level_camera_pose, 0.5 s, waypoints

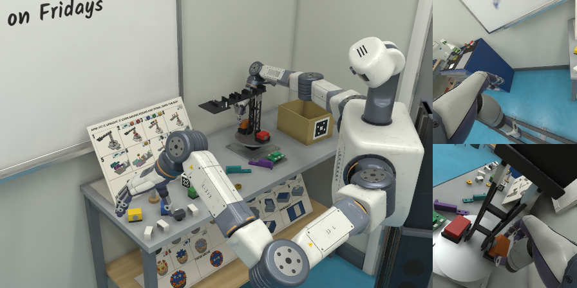R 134 925 1882, 4 99 -11, -75 -4 -66, 26, tips 15 19 124, 15 75 125, 6 45 63, -10 42 56, -22 42 51. L -159 707 948, 0 100 0, 99 0 -16, 96, tips 15 12 123, 21 -106 124, 4 -106 125, -13 -107 122, -28 -104 102. Base. Camera 1039, 1 48 87, 100 -1 0
R533731721504599489425496434026t500500500i500500500m500500500r500500500l500500500 L460677487500600500599500484096t500500500i500500500m500500500r500500500l500500500 B500500500

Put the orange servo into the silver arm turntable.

R534733720500600495425496434011t501512498i501488498m500500501r499500501
